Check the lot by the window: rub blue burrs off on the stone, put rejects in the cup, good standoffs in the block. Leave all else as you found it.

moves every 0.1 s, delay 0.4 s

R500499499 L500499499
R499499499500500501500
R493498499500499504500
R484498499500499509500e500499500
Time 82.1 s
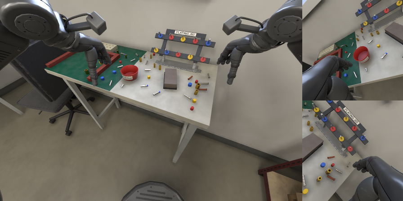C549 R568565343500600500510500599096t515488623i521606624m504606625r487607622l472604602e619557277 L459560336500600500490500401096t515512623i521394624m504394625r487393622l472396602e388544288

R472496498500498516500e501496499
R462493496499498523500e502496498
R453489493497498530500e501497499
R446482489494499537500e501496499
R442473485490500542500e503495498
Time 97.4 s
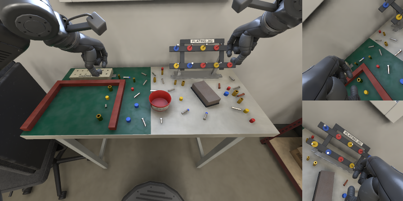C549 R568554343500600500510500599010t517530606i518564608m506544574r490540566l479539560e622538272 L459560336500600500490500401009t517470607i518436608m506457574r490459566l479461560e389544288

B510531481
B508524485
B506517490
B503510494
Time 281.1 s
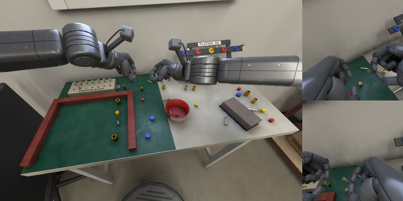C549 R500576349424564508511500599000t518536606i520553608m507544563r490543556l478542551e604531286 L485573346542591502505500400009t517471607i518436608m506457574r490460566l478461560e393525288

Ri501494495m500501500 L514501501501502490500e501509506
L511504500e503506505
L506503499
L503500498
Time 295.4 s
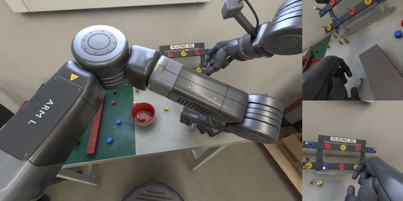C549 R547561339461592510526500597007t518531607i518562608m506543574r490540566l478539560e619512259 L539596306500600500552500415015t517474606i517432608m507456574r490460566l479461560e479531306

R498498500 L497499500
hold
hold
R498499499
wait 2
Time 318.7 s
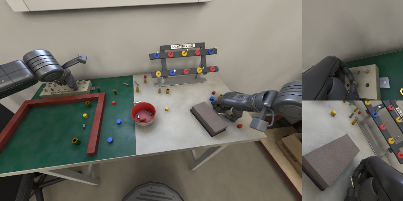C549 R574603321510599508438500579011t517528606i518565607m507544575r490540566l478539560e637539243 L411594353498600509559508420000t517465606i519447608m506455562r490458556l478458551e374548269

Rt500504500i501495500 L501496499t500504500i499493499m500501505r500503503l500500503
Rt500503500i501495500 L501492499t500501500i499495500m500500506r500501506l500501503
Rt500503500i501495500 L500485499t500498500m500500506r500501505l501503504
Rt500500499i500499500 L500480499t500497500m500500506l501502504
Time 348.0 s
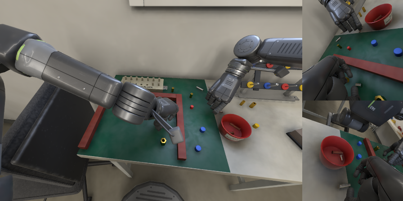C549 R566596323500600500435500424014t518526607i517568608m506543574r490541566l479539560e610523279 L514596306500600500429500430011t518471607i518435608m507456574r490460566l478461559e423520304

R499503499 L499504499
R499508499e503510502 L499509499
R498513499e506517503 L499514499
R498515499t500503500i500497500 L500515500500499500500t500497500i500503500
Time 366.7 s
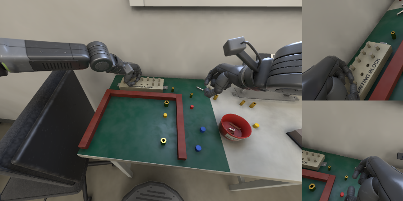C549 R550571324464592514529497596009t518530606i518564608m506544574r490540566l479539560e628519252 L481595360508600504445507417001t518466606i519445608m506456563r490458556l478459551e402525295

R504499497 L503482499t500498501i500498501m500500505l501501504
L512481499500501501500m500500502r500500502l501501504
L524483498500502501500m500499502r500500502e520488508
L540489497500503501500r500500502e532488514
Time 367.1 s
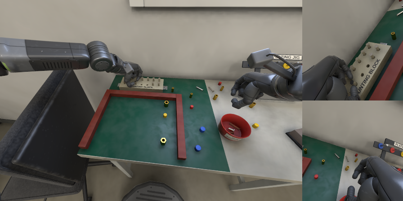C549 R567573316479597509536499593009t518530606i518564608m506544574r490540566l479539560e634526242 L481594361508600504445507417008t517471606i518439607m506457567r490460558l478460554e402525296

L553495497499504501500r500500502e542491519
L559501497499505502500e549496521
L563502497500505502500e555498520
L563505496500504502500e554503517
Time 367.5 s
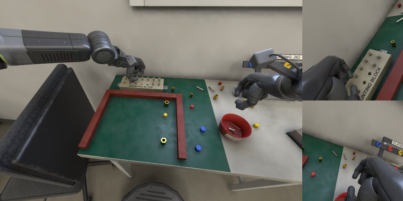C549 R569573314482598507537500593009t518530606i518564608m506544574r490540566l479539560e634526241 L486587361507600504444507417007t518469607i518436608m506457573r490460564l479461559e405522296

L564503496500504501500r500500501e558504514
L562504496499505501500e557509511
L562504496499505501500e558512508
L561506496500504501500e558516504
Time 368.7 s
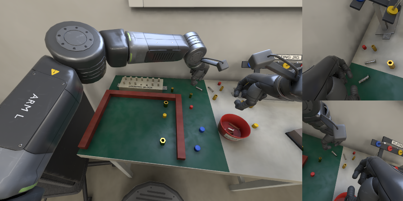C549 R569574314481598507537500593009t518530606i518564608m506544574r490540566l479539560e633525242 L555593358500600499430499429008t518469607i518436608m506456574r490460566l479461559e465532310

L499499499
hold
hold
hold
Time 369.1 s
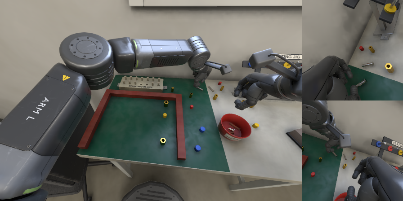C549 R569573314482598507537500593009t518530606i518564608m506544574r490540566l479539560e633525241 L557596358500600500430500429008t518469607i518436608m506456574r490460566l479461559e467536311

R498499499 L497499500
hold
hold
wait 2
Le505489496
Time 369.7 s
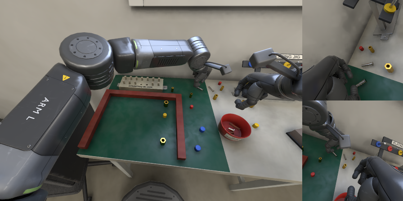C549 R569573314481598507537500593009t518530606i518564608m506544574r490540566l479539560e633525241 L557596358500600500430500429008t518469607i518436608m506456574r490460566l479461559e467536311

Le510480493
Le511476490
Le512479490
Le513480489
R498499500 L499499499e514482489
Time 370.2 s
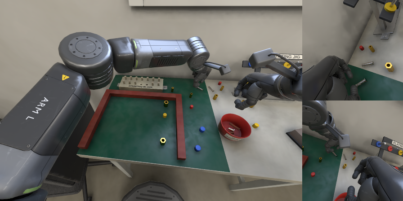C549 R569573314482598507537500593009t518530606i518564608m506544574r490540566l479539560e633525241 L557596358500600500430500429008t518469607i518436608m506456574r490460566l479461559e468535310

Le514484487
Le516486488
Le515489488
hold
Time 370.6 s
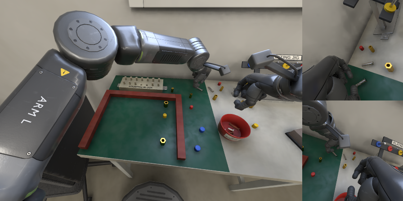C549 R569574314481598507537500593009t518530606i518564608m506544574r490540566l479539560e633525242 L557596359500600500430500429008t518469607i518436608m506456574r490460566l479461559e472526307

L498500498
hold
hold
hold
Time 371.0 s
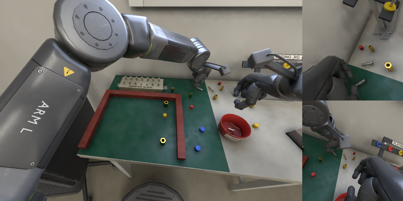C549 R568573314482598507537500593009t518530606i518564608m506544574r490540566l479539560e633525242 L557596358500600500430500429008t518469607i518436608m506456574r490460566l479461559e478519301

L499499499
L499501499
L499506500
L499511500
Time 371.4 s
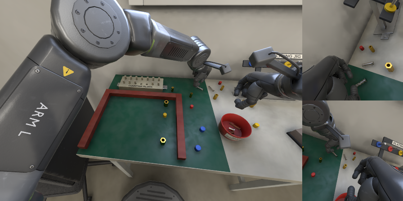C549 R568573314482598507537500593009t518530606i518564608m506544574r490540566l479539560e633525242 L557595358500600500430500429008t518469607i518436608m506456574r490460566l479461559e478518300

L499514500e499513507
Re501500499 L499513500t500495500i500505500
L498509500
L499507498i501506500
Li501505500
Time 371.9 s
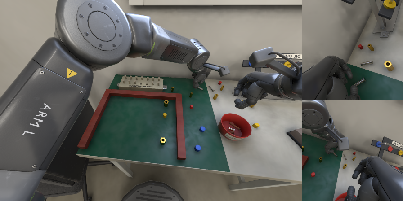C549 R568573314482598507537500593009t518530606i518564608m506544574r490540566l479539560e633525242 L557598358500600500430500429008t518469607i518436608m506456574r490460566l479461559e479519301

Li501505500
Lt500499500i500505500
R499499499 Lt500502499i499500500
Lt500500498i500502498m500500499r500499499
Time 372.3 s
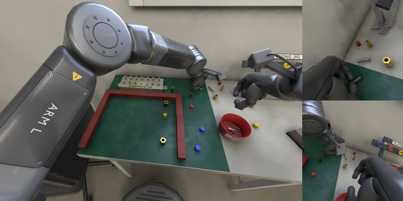C549 R568573314482598507537500593009t518530606i518564608m506544574r490540566l479539560e633525242 L557603359500600500430500429001t518465607i518441608m506456574r490460566l479461559e478523303

Lt501496497i501503497m500500497r500500497l500500498
Li501505498l501500497
L499498499t501495498m500500497r500500497
L499497499m500500497r500500497l501499497e498503503
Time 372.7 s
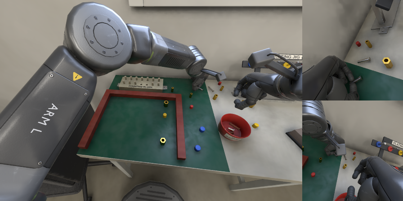C549 R568573314481598507537500593009t518530606i518564608m506544574r490540566l479539560e633525242 L557603359500600500430501429000t517465607i519445608m506456574r490460566l479461559e478523303

L498493499i501505498m500500497r500500497e495502504
L498487499m500500497r500500497l500500498e492500504
R495498501501499501500t500499501i500502500 L493480498498498498500m500500497r500500497l500500498e483497505
R488497505502498502500 L484477495495495495500e471494508
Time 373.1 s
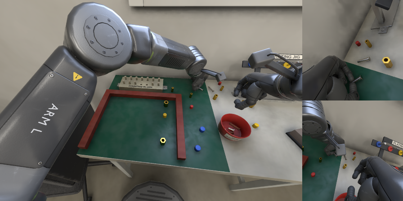C549 R568573314482598507537500593009t518530606i518564608m506544574r490540566l479539560e633525242 L557603359500600500430500429000t518464605i519446607m506456571r490460563l479461557e478523303

R477495512504497505500 L470475493492490491500t500495498i500505497m500500497r500499498l500499498e455488509
R463492519505495510500 L457474490488486485500e435488509
R452490525507493513500 L446476486486482481500e421493507
R445490529507492515500 L439479484485479477500m500499498r500499499l500499499e413499501
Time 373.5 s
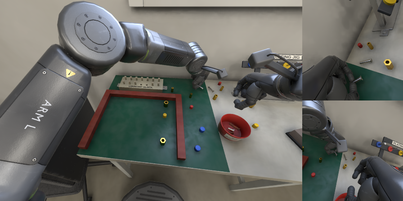C549 R568573315481598507536500593010t518529606i518564608m506544574r490540566l479539560e633525242 L556599358501600499430500428000t518464605i519446607m507456567r490460559l479460554e474523305

R443488531507492517500 L438479484486478475500e414495489
R442487531507493518500 L437480482488478474500e419496480
R444488530507493517500 L441482481490480475500r499499499
R445491528506493516500 L446484482492482476500
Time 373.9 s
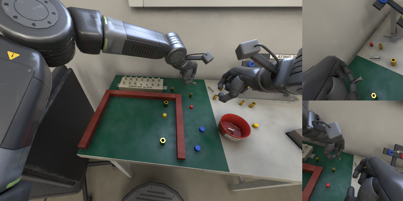C549 R554571322469594512530498595011t518529607i518566608m506544574r490540566l479539560e629522250 L541589354521597487445501417000t517463605i519446607m507456564r490459558l479459552e449518308

R451497524504494514500e478510534 L456488486494485480500
R460502518503496511500e480509528 L468491490496489486500
R473505511502498507500 L482494494498493492500
R485505505
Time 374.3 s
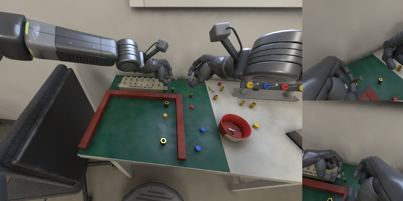C549 R531566335447583515521496598011t518529607i518566608m506544574r490540566l479539560e620520265 L518581347558580485473501404000t517463605i519446607m507455562r490458557l478459551e416517300

R493505501
hold
hold
hold
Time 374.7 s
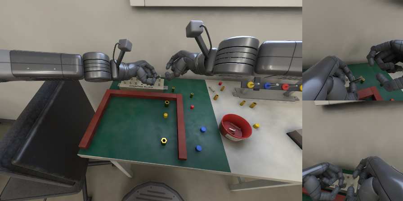C549 R513566342434574514515495599011t518529607i518566608m506544574r490540566l479539560e613523276 L506576343576565492490500401000t517463605i519446607m507455562r490458556l478459551e396529292

hold
hold
R502499499 L501499499
L502500499
R502499498 Lt501496499i501506496r500499499
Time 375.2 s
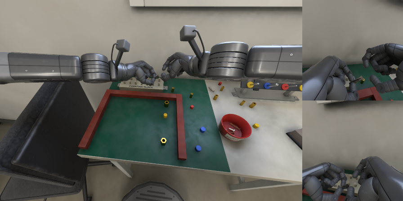C549 R511568343433573514515494599011t518529607i518566608m506544574r490540566l479539560e611525279 L505576343576564493490500400000t517463605i519446607m507455562r490458556l478459551e396529292

hold
hold
hold
R497502499502502501500
R494506498504503502500
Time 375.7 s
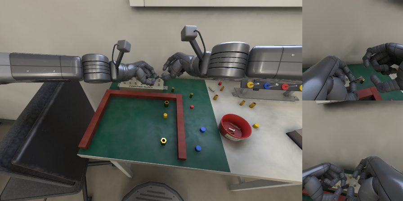C549 R512568343433573514515494599011t518529607i518566608m506544574r490540566l479539560e611525278 L506576343576565493490500400000t518464606i519446607m507455562r490458556l478459551e396529292

R491509498504503502500
R490509499503503502500t500503500i500497500
R491508500t500505500i500495500
R494506500i500495500
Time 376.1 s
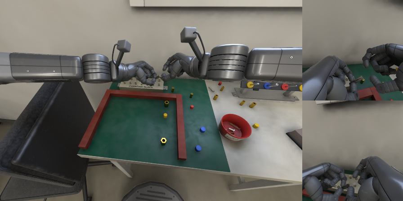C549 R511568343433572516516493598011t518529607i518566608m506544574r490540566l479539560e611526278 L506576343576565493490500400000t518464606i519447607m507455562r490457556l478459551e396529292

R497502500i501494500
R499500499i501494500
R499500499t500501500i501494500
R499501499t500502500i500494500
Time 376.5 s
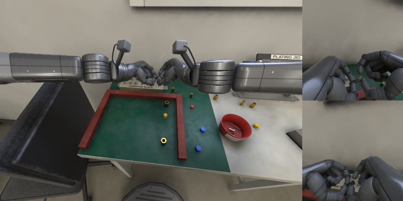C549 R507572343432570521520490598006t518532607i518562608m506544574r490540566l479539560e609531282 L506576343576565493490500400000t518464606i519447607m507455562r490457556l478459551e396529292

Rt500503499i500495499
Rt500500499i500499499
R500499499t500502498i501497497m500500499r500500498l500500499
Rt500505497i501495496m500500497r500500497l501500497
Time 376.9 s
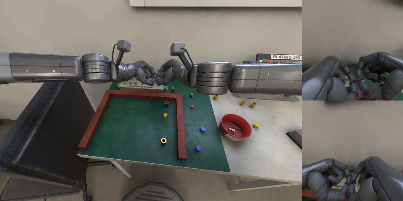C549 R507573343432570521520490598000t518534607i519555609m506544574r490540566l479539560e608531283 L506576343576565493490500400000t518464606i519447607m507455562r490457556l478459551e396529292

Rt501505497r500500497
Rt501506498i501494498m500500497r500500497l501501497
Rt501505498m500500497r500500497
Rm500500497r500500497l500500498 Lt500498499i501503498
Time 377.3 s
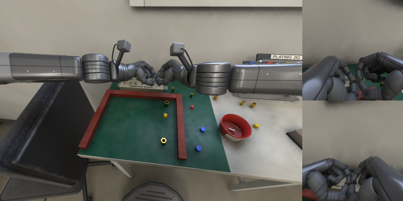C549 R506573343432570521520490598000t518535606i519554608m506544573r490540565l479539559e608532283 L506576343576564493490500400000t518464606i519447607m507455562r490457556l478459551e396529292

Ri501494497m500500497r500500497l500500498 Lt501500500i500501500
Lt500501500i500499500
Rm500500497r500501497l500501498 Lt500502500i500498500
Lt500502500i500497499
Rm500500497l500501498 Lt500503500i499497500
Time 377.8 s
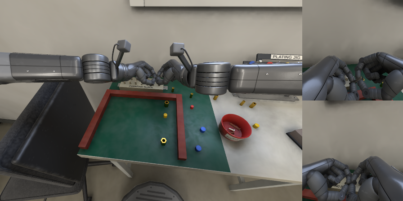C549 R507573343432570521520490598000t518535606i519553608m507544569r490540561l479540555e608532283 L506576343576565493490500400000t518464606i519447607m507455562r490457556l478459551e396529292

Rm500501498r499501499 Lt500506500i499492500m500501504r500501504l500501502
Lt500504500m500501506l501502505
Lt500501500m500500507r500502507l500501504
Rm500501499r500501499l500501499 Lm500500506
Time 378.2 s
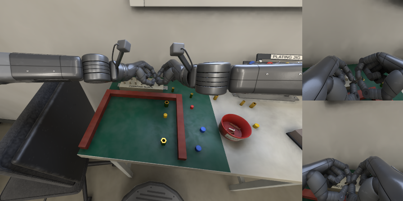C549 R507573343432570521520490598000t518535606i519553608m507544565r490541558l479540553e608532283 L506576343576564493490500400001t518466606i519445607m507455562r490457556l478459551e396529292

Lm500500505r500501505l500500502
Lm500500504r500500502
Lr500500502
Ll500500502
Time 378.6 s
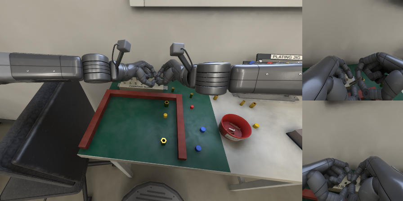C549 R506573343432570521520490598000t518535606i519553608m507545563r490541557l478541551e608532283 L506576343576564493490500400009t518471606i518437607m507456568r490459561l478460555e396529292

R502497499 L499499499
R504495498 L497501499
R505494498e502494496 L495502499l501500501
R505494498 L494501499
R503496501500497496500 L489498497500499502500l501501501
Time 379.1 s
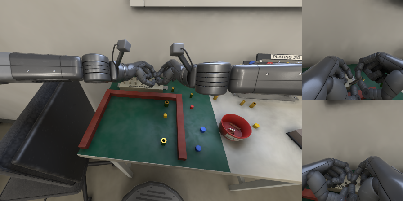C549 R506573343432570521520490598000t518535606i519553608m507546563r490542556l478542551e608532283 L506576343576565493490500400009t518470606i518436607m507456574r490460565l478460558e396529292

R500500504499494491500 L482495492501498506500e492487487
R494506510499490485500 L473493484501496512500t500499500i500501500e488478479
R488513515499485478500 L464492475501494519500t500496499i500503499m500500498r500500498l500500498
R482520520499482472500 L460492469501492523500t500499500i500501500m499500500r500499500l500500499e486481473
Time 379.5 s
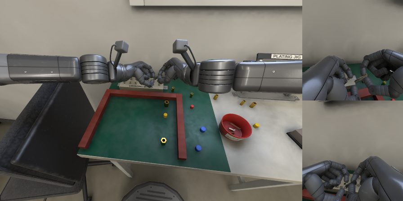C549 R508571343432570521520490598000t518535606i519553608m507546563r490542556l478542551e609529282 L504577343576564493490500400009t518470606i518436607m507456574r490460566l479460559e394530291

R478523523501480469500 L461492468501492524500t500497499i500502499m500500499r500500499e488487477
R477525523503480469500 L468493472500493522500t500501501i500499501m500500501r500500501l500500501e493489484
R480523521505482472500e451504521 L477495479499495516500m500500501e498489489
R484518516505485477500e464514518 L488497487499497510500
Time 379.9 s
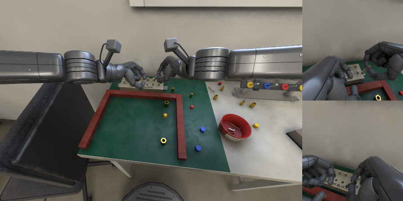C549 R506575347445583511504489599000t518535606i519553608m507546563r490542556l478542551e602522284 L493575338566576497496500400007t518469606i518438607m507456574r490460566l479461559e390523283

R490512510504490484500e476512512 L496498494
R495506505503494491500
R498501502
hold
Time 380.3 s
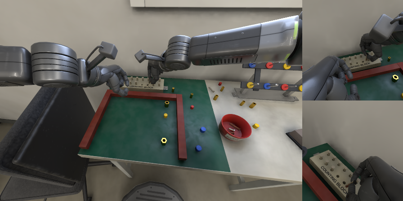C549 R499586356482598504473491596000t518535606i519553608m507546563r490542556l478542551e581517293 L479574327542591503506500400006t518468606i518438608m506456574r490460566l479461559e387519275

R501499499
hold
hold
R501500499501500499500 L499499499
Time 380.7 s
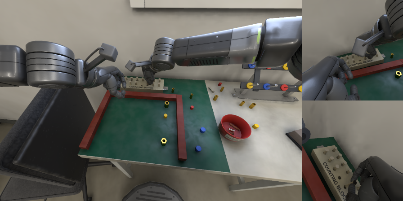C549 R496590359497600507462492592000t518535606i519553608m507546563r490542556l478542551e574521296 L478574326539592503507500400007t518468606i518437608m506456574r490460566l478461559e387518275

R501501499502500499500 L497499499e496508499
R500503498503500499500 L494499500e493513498
R500504498503500499500 L491499500e491514496
R501506499 L490498500e491511494
R501508499t500504499i501495497r500501500 L490498500
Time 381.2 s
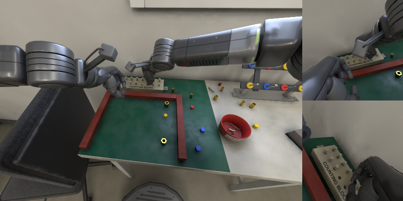C549 R496590359497600508462492592000t518535606i519553608m507546563r490542556l478542551e574521296 L477574326538592503507500400007t518468606i518437608m506456574r490460566l478461559e386518275

R501509498t500501500i500498499 L493499500
R501506499t500499500i500501500r500499500e500509503 L496499500
R501503499r500499500e500507503
Rt500498500i500502500e499504502 L500499499
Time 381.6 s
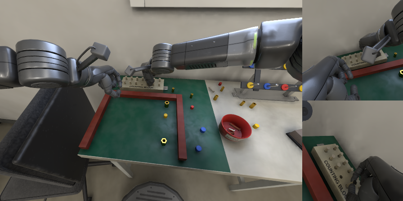C549 R496592359498599511462489592000t518535606i519553608m507546563r490542556l478542551e573521296 L474573326539592503507500400007t518468606i518437608m506456574r490460566l478461559e383522273

R501498499500500500500t500497500i500502500
Rt500494500i499507500m500499502r500500501l500499501
R501496499t500497500i499507500m500499505r500498503l501497503e501503501
R501493499t500500499m500500506r500499506l500499504e503504501
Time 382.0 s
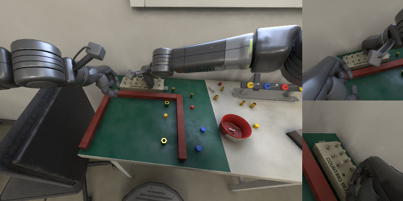C549 R496595359498599511462489592002t518534606i519555609m507546563r490542556l478542551e574523297 L472573326539592503507500400007t518468606i518437608m506456574r490460566l478461559e381524271

R502487498t500503500i500502499m500500506r500499504l500499503
R506480497500501500500t500502500m500500505l501499505
R515475494500504500500m500499505r500500502l501499504
R527475490499507500500l501500504
